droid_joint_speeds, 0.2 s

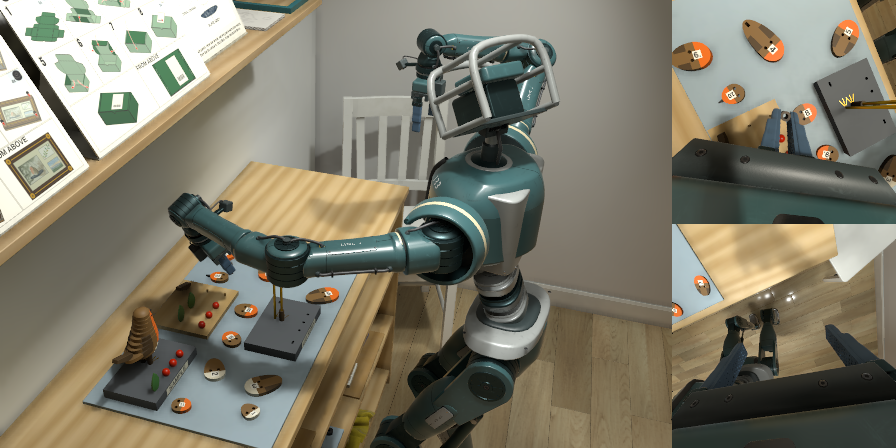R joints 4 122 30 120 -45 98 -139, 287 -302 1187, 0 0 -100, 0 -100 0, 110. L joints 88 40 -88 57 -66 94 -101, 552 267 968, -20 -39 -90, -88 47 -1, 11. Torso joints 388. Base. Camera -300 1431 1979, 37 -76 -53, -89 -45 2

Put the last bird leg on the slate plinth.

[0.01, 0.00, 0.00, 0.00, 0.00, 0.00, 0.00, 0.00, 0.22, 0.21, 0.03, 0.56, -0.06, 0.60, -0.71, 0.99, 0.000, 0.000, 0.000, 0.00]
